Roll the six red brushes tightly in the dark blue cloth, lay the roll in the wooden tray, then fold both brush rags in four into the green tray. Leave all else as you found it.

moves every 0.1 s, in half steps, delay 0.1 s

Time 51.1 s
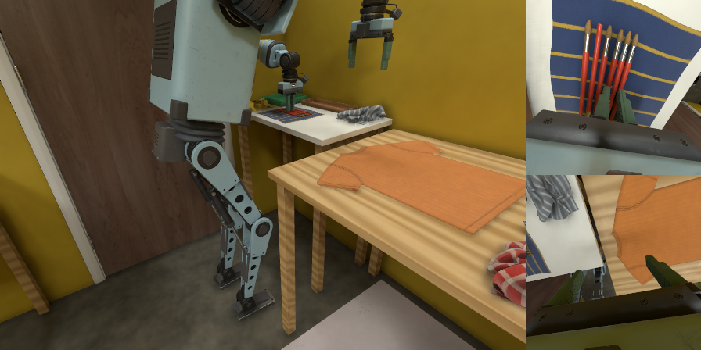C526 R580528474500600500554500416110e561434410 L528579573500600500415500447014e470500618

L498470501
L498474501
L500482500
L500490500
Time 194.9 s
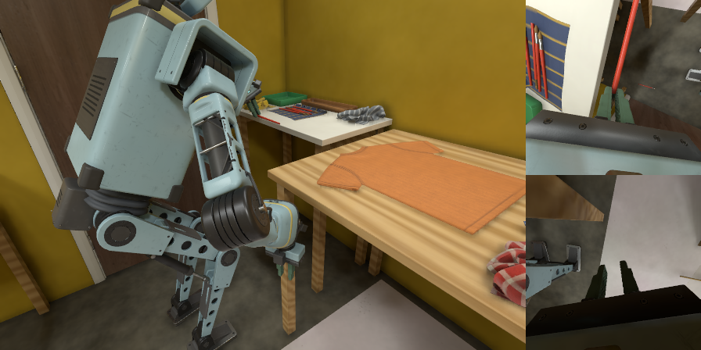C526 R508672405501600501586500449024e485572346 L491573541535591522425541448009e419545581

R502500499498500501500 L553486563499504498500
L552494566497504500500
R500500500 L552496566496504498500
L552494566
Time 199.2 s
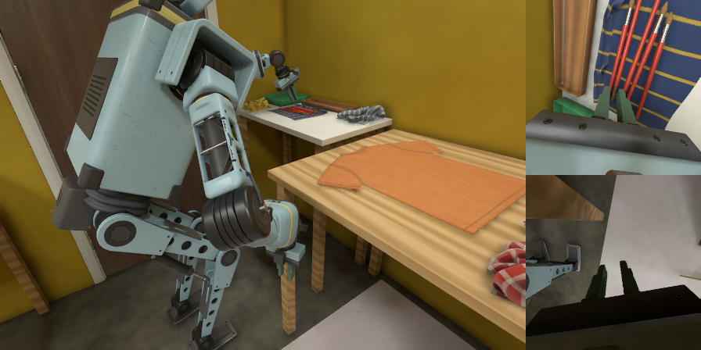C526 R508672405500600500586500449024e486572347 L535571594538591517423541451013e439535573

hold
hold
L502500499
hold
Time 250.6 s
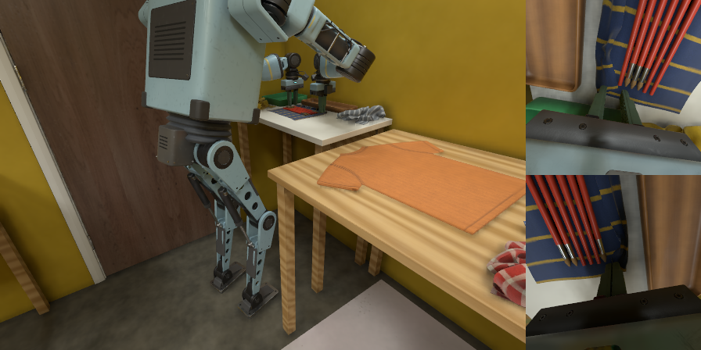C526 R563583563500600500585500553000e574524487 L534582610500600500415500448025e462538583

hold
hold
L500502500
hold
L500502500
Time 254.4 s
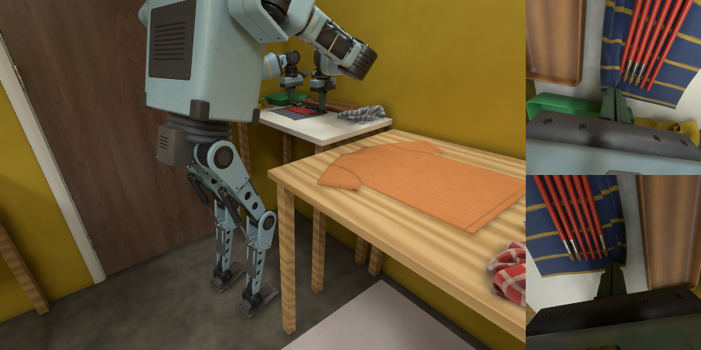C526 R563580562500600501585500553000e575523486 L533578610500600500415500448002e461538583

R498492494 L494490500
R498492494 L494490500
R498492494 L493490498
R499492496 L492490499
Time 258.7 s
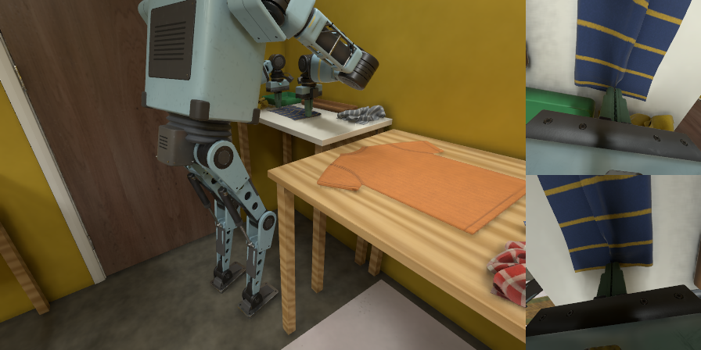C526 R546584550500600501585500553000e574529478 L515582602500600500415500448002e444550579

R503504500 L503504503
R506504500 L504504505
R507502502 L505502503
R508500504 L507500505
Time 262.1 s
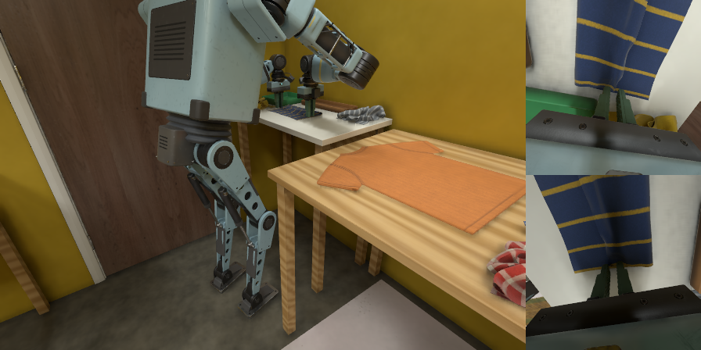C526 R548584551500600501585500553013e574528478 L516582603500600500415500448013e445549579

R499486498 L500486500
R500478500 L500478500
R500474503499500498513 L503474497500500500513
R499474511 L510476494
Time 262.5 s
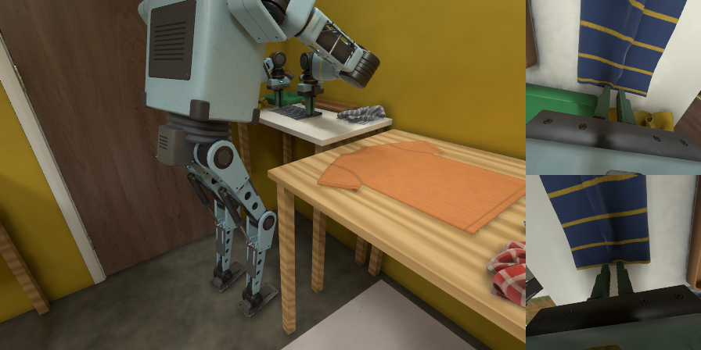C526 R548581551500600500585500553015e575528479 L516579603500600500415500448013e446549580

R498480520500500500518 L518480490500500500525
R499486524 L524486488e519488505
R499492527498500501514 L525490487500500500514
R499494530 L525496487
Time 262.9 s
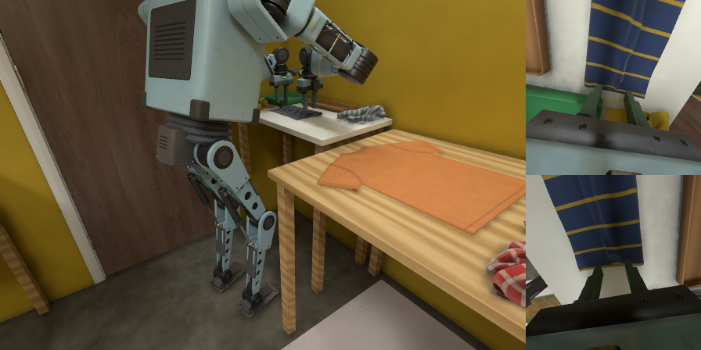C526 R548576555500600500585500552047e574526483 L520574601500600500415500448047e449547581

R499498530500500500510 L527500485500500500510
R498504528 L527504485
R499508527500500500510 L524508485500500500510
R499510527 L524510485
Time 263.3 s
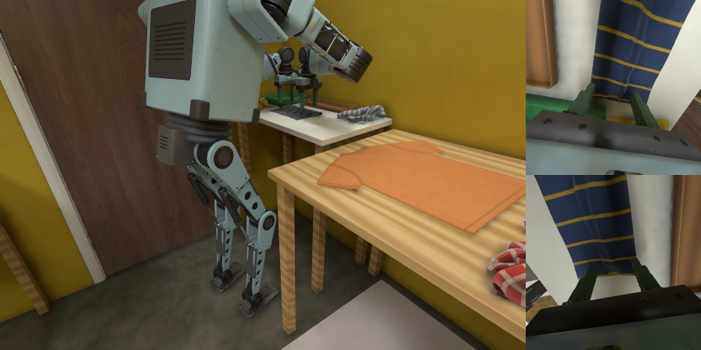C526 R547577562500600500585500552070e572525489 L526575598500600500415500448070e454545579

R499510527502500499505 L525510487500500500505
R498508523 L519508489
R500506516 L514506491
L506504495
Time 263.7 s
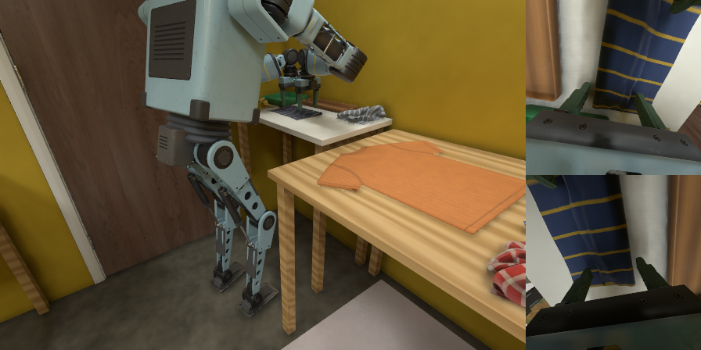C526 R547579567500600500585500553078e569525494 L531577595500600500415500448079e458543577

hold
R500500500 L500500500
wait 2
R500502500 L500502500
R500506500500500500497 L500506500500500500497
R501510502 L501510502
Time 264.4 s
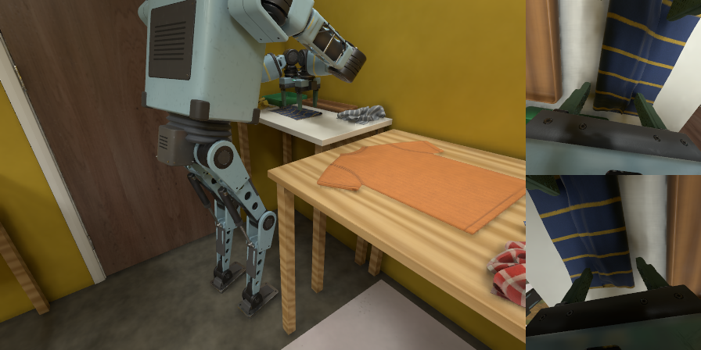C526 R547579567500600500585500553078e569525494 L531577595500600500415500448079e459543577

R501512502 L501512502
R501512502 L501512502
R501512502500500500496 L500512500500500500496
R501512502 L501512502
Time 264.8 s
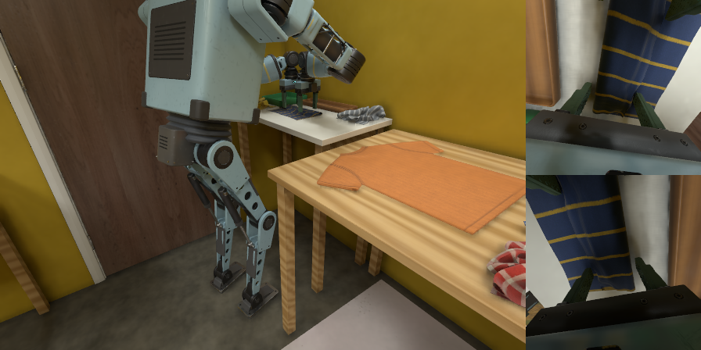C526 R548582568500600500585500553075e568526494 L531580595500600500415500448076e458544577

R500512500 L501512502
R500510500 L503508500
R501508502 L502506499
L500504500
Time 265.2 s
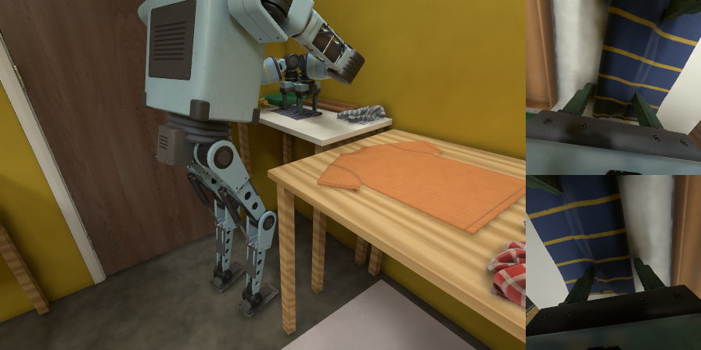C526 R548584568500600500585500553071e568527494 L532582595500600500415500448072e458544577

hold
hold
hold
R502500499500500500497 L501500502500500500497
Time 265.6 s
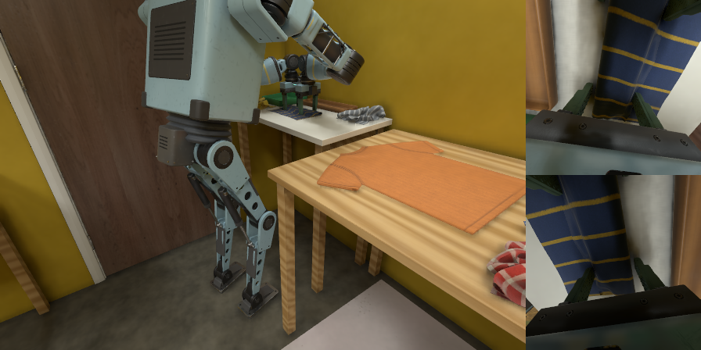C526 R548585568500600500585500553071e568527494 L531583595500600500415500448072e458544577

R503500500500500500496 L504500502500500500496
R504500502
R504500505500500500497 L504500502500500500497
R503500503
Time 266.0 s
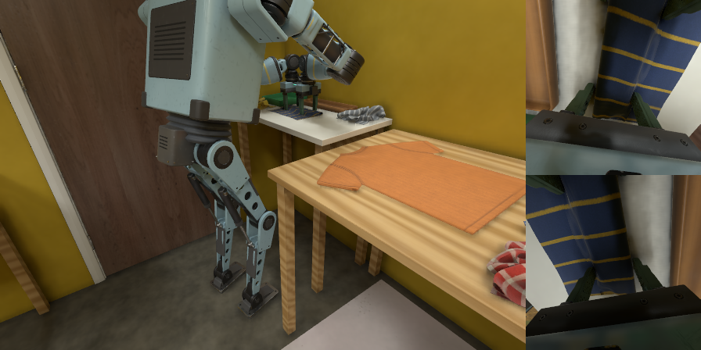C526 R549585568500600500585500553064e568527494 L532583596500600500415500448065e459543577

R503500503500500500497 L504500502500500500497
R504500502 L504500502
R504500502501500502497 L504500502500500500497
R504500502 L503500503
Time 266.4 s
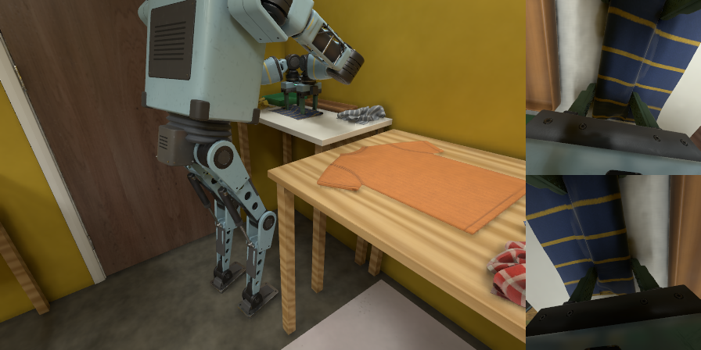C526 R549585569500600500585500553059e568526494 L533583596500600500415500448059e459543577

R504500502500500500497 L503498503500500500497
R503500503 L504498502
R503500503500500500497 L504500502500500500497
L503500503
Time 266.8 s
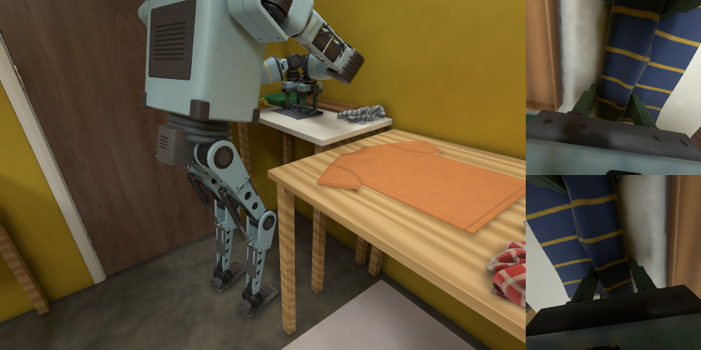C526 R550585569500600500585500553053e568526495 L534582596500600500415500448053e460542577

R504500502500500500497 L503500503502500499497
hold
R500498500500500500497 L500502500500500500497
hold
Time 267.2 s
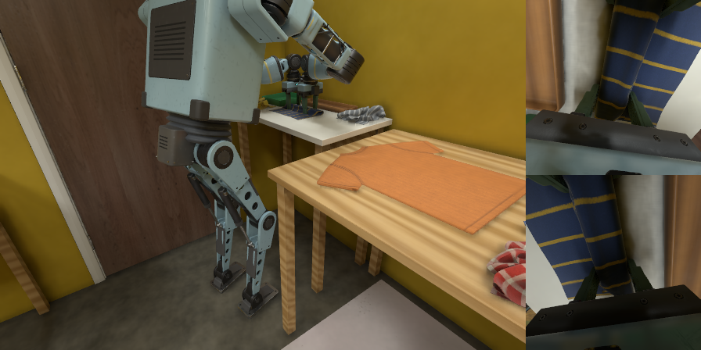C526 R550585569500600500585500553047e568526495 L534582597500600500415500448047e460542577

R500500500500500500497 L500500500500500500497
hold
L500500500
hold
hold
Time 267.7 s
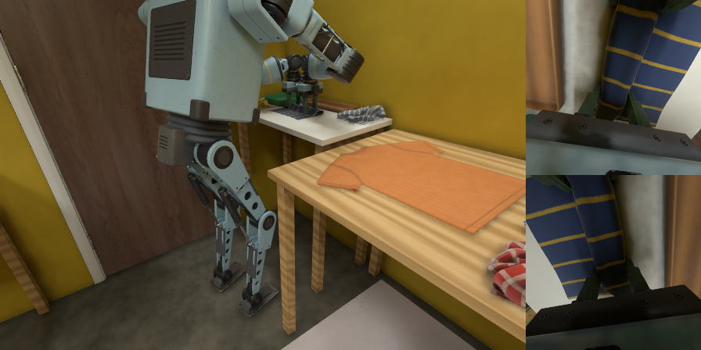C526 R550584569500600500585500553044e568526495 L534582597500600500415500448044e460542577

R501500502500500500497 L503500500500500500497
R504500502500500500496 L504500502500500500509
R504500502 L503500503500500500497
R504500502500500500497 L503500503
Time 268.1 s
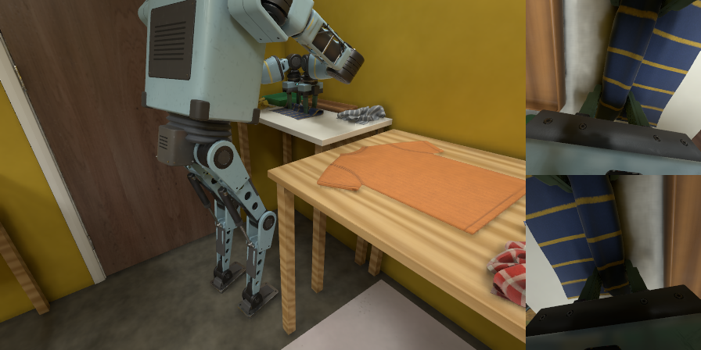C526 R551585570500600500585500553040e568526495 L535583597500600500415500448042e461542577

hold
R503500503500500500497 L504500502500500500497
R503500503 L504500502
R504500502500500500497 L504500502500500500497
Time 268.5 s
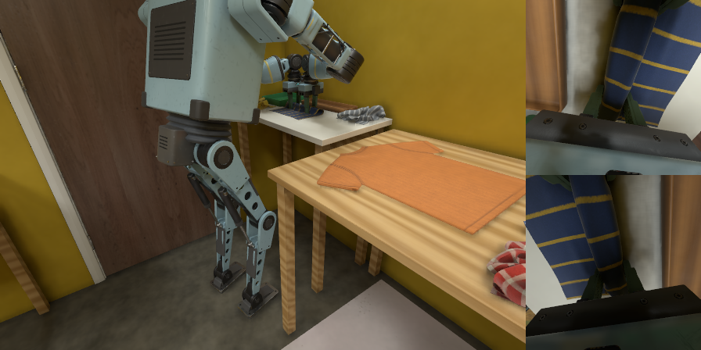C526 R551585570500600500585500553034e568526495 L535583597500600500415500448035e461541577

hold
L500500500500500500497
hold
hold
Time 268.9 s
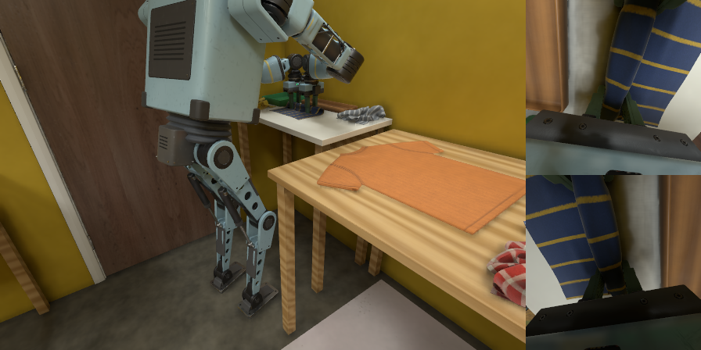C526 R552585570500600500585500553031e568526495 L536583597500600500415500448031e462541577

hold
hold
R501500502500500500497 L501500502
R501500502500500500496 L503500503
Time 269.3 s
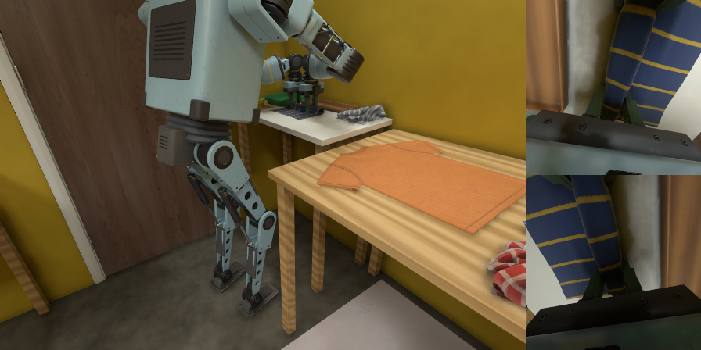C526 R552585570500600500585500553030e568526495 L535583597500600500415500448031e462541577

R503500503 L504500502
L500500500
R496500498 L499500498
R496500498498500501496 L499502498
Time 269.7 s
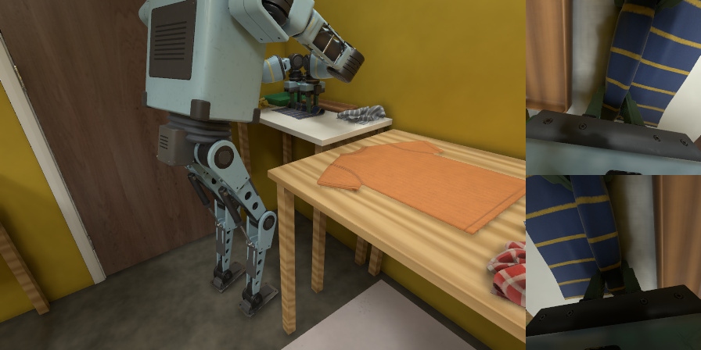C526 R553584571500600501585500552029e568525496 L537582598501600500415501448030e463540578

R496500498498500501509
hold
hold
hold
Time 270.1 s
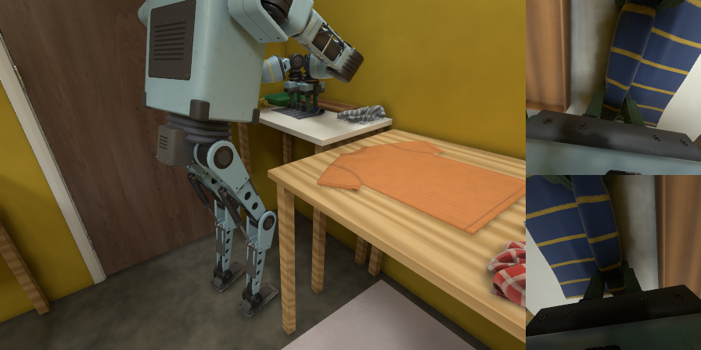C526 R553584571500600500585500552029e568525496 L536582598500600500415500448030e463540578

hold
hold
hold
hold
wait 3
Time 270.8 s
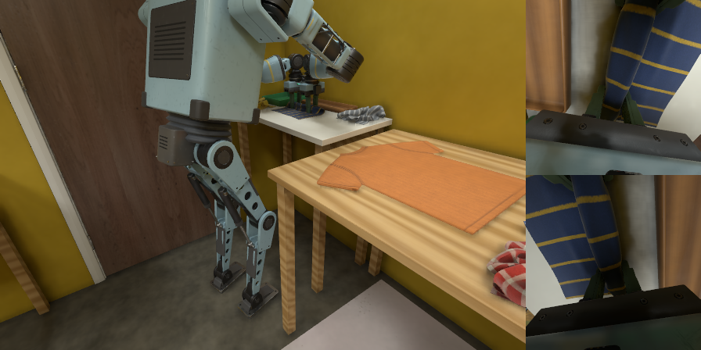C526 R553584571500600500585500552029e568525496 L536582598500600500415500448030e463540578

hold
hold
hold
hold
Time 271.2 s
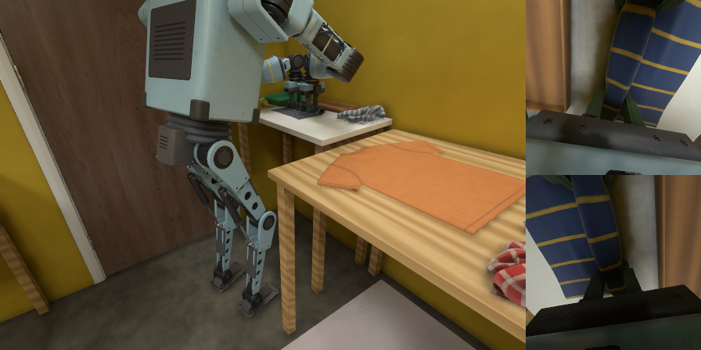C526 R553584571500600500585500552029e568525496 L537582598500600500415500448030e463540578

hold
hold
hold
R500500500502500496500 L500500500502500496500
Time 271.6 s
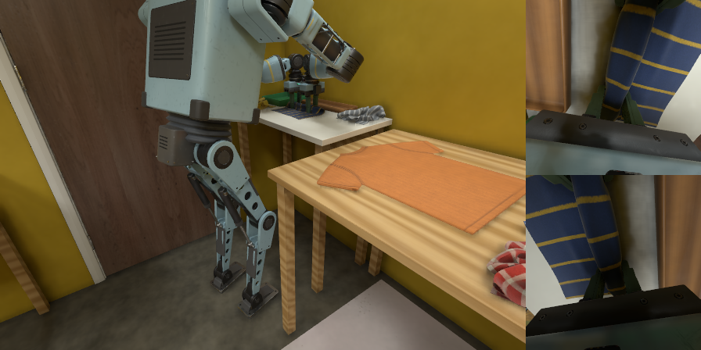C526 R553584571500600500585500552029e568525496 L537582598500600500415500448031e463540578

R500500500505500493500 L500500500504500492500
R500500500508500488500 L500498500507500489500
R500498500511500485500 L500498500510498487500
R497500500510500484500e508498491 L499500498510500484500
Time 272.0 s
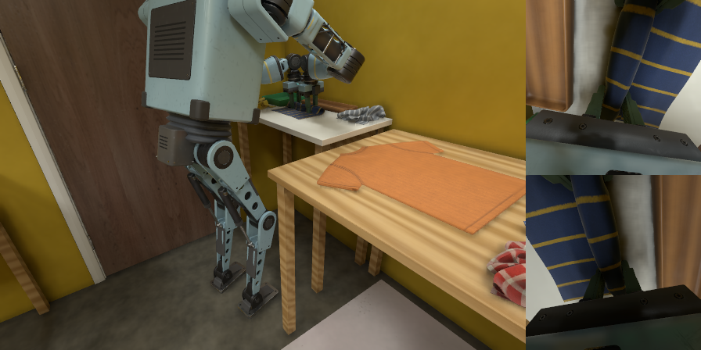C526 R553584571508600506585490552029e568526494 L537582598508600505415509448030e459543577

R497498500510500484500 L499500498510500484500
R500498500510500484500 L500500500510500484500
R500500500510500484500 L500500500510500484500
R500498500510500484500 L498498501510500484500
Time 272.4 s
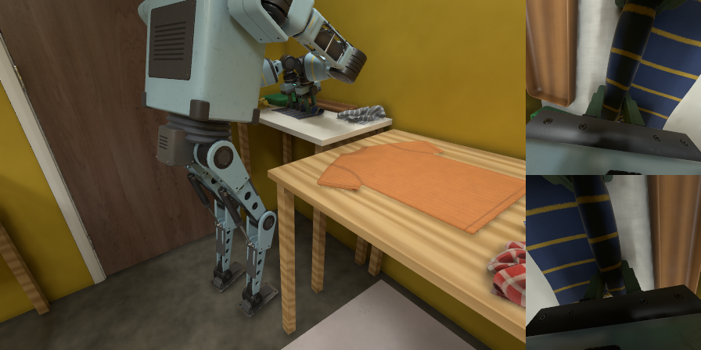C526 R553584571519597512583478551029e569526493 L536582598519597512417522449030e454547576

R500498500511500485500 L500498500510500484500
R500500500510500484500 L500498500510500484500
R500500500510500484500 L500498500511500485500
R500500500508500488500 L500500500508500488500
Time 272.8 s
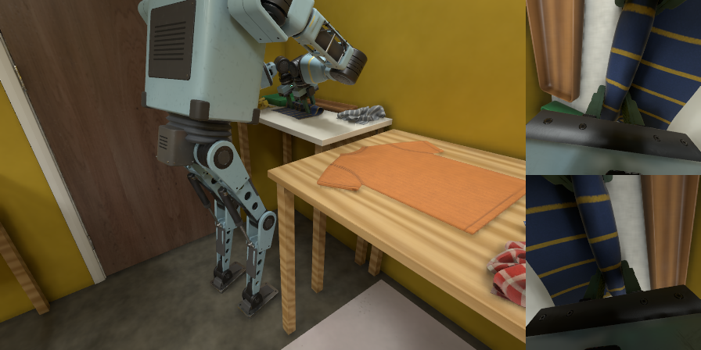C526 R552583571530593519579464549029e569527491 L536581598530593519420536451030e447551575

R500502500506500492500 L500500500505500491500
R500502500503500495500
hold
hold
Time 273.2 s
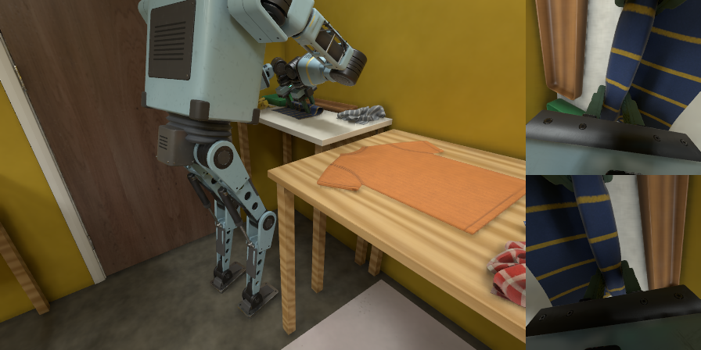C526 R552582571536590523577457548029e569527491 L536581598536591522423542453030e443553574

R500502500503500497500 L500502500502500496500
R500502500505500493500 L500500500506500492500
R500500500507500489500 L500500500508498488500
R500500500508500485500 L498500501508498485500
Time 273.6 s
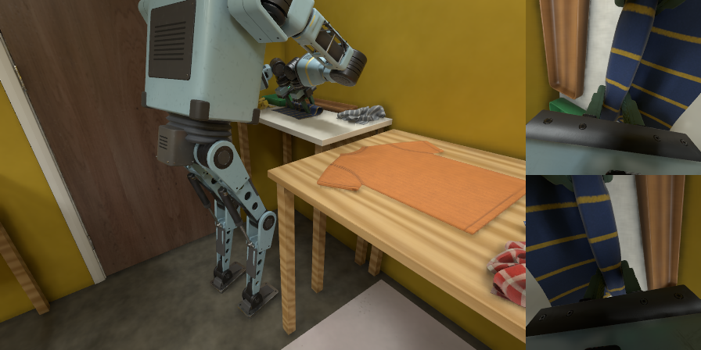C526 R552582571539589525575454547029e569528491 L536580598539588525424547454030e442553574

R500500500510500484500 L497498500510500484500
R499498498511502483500 L499498498510500484500
R500498497511502483500 L499498498510500484500
R500498500510500484500 L497498500511500483500
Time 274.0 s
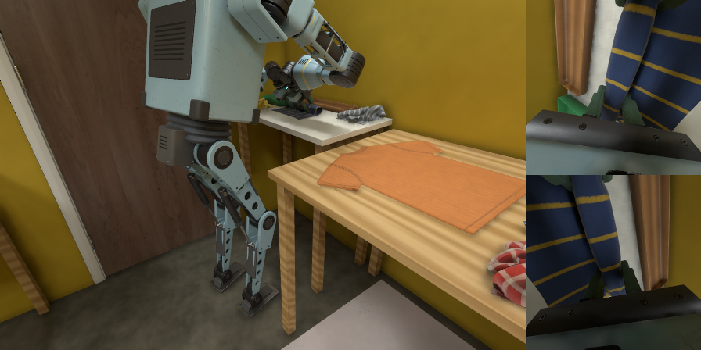C526 R552581570551580533568439541029e568529490 L536579598551580532432560458030e434556571

R500498500510500484500 L497498500511500483500
R499498498511502483500 L500498500510500484500
R499498498511500483500 L500498500510500484500
R499500498510500484500 L497498500510500484500
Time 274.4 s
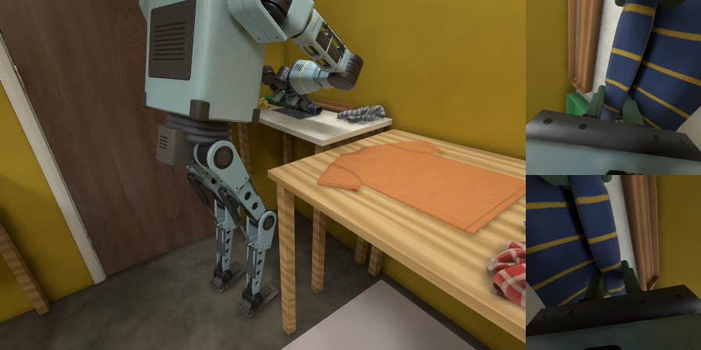C526 R551581570560570539559428536029e567531490 L535579597560570538440572464030e427558569

R499500498511500485500 L497498500510500484500
R499500498511500485500 L497498500511500485500
R499500498508502488500 L497500500510500487500
R502500499505502491500 L499500498507500489500
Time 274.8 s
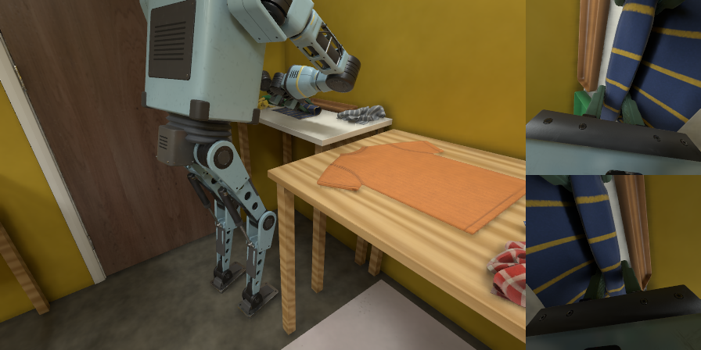C526 R551580570567560543552420531029e565532490 L535578597567560543448580469030e423559567

R502500499503500495500
hold
hold
R501502502
R501500502500502500510
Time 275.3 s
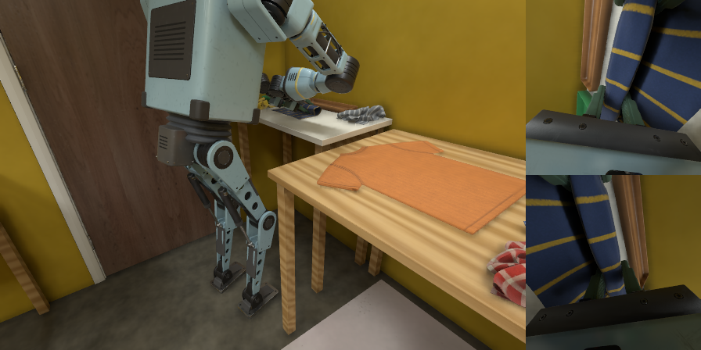C526 R550580570569557545549418530029e565533491 L534578597569557544451582471030e420560565

R503498500500502500504
R502498499500500500509
R499496498498500501500
R496492498498500501514e505492503 L500500500500500500497
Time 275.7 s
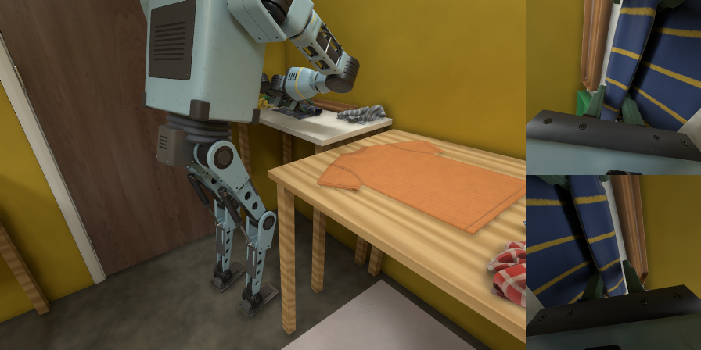C526 R551579570569557544549418530039e565532491 L534578597569557544451582471030e420560565

R492494496498500504500 L500500500500500500496
R491496495497500505508 L501500502500500500509
R492494496495500507500 L501500502500500500497
R492496494493500511508
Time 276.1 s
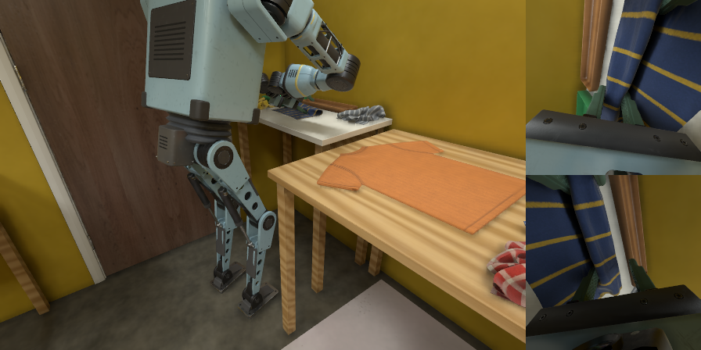C526 R549577569567561543552421531055e565531491 L534578597569557544451582471028e420560565

R493494495493500514500
R493498495490500516508 L500500500500500500509
R496498498490500516500
R496500498489498517500
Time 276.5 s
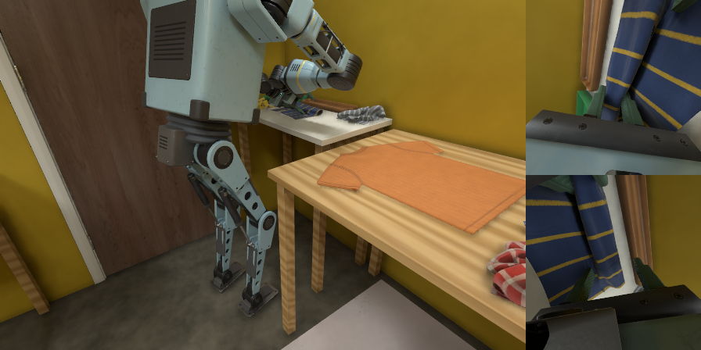C526 R548577568561569539559428536071e566531490 L534578597569557544451582471028e420560565

R497500500487498519500
R500504500485500523500
R501508502484500524500
R503508503484500524500
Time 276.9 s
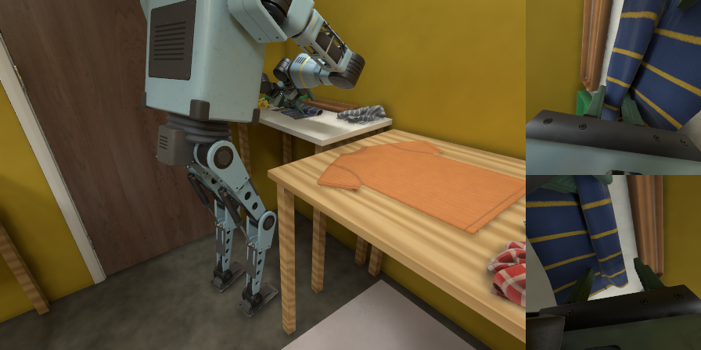C526 R548577568549582531570442542071e568530490 L534578597569557544451582471028e420560565

R504508502485500526500e508488504
R504510502483500527500
R503510503482500525500
R500508503484500524500
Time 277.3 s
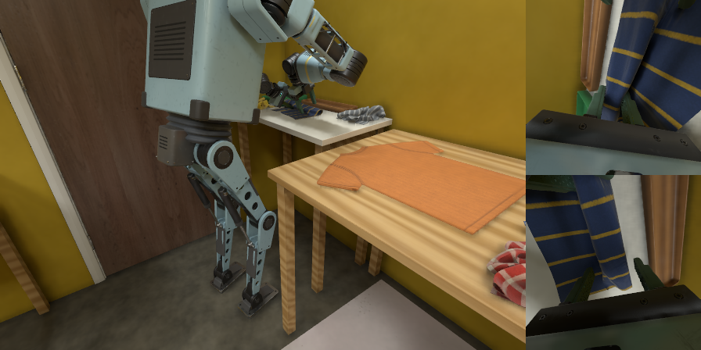C526 R549579568532593520579463548071e569528490 L534578597569557544451582471028e420560565

R501508502485498526500
R501510502483498527500
R501512502482500525500
R500508500485500523500
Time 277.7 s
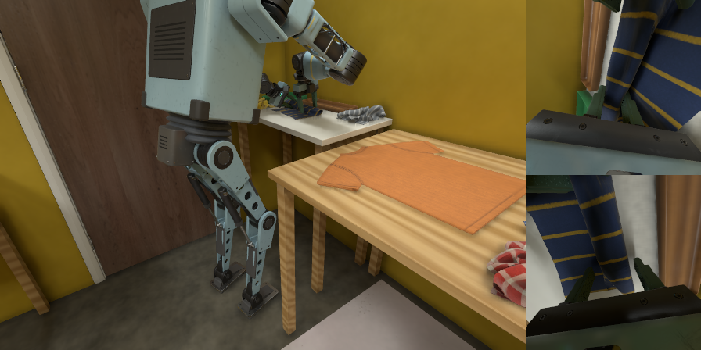C526 R549581569512599508584485552071e569527492 L534578597569557544451582471028e420560565

R500506500490500519500
R500504500492500512500
R500502500495500507500
hold
